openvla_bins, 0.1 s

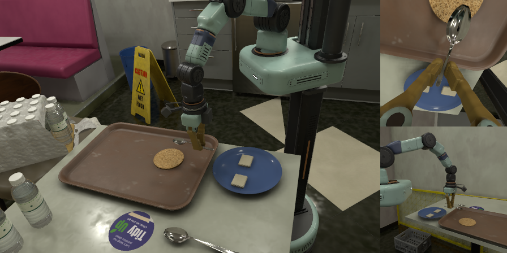R 26 51 840, 12 83 55, 41 -55 73, 5. Camera 602, -10 -82 -56

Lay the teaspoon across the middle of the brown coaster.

114 130 136 128 128 128 0
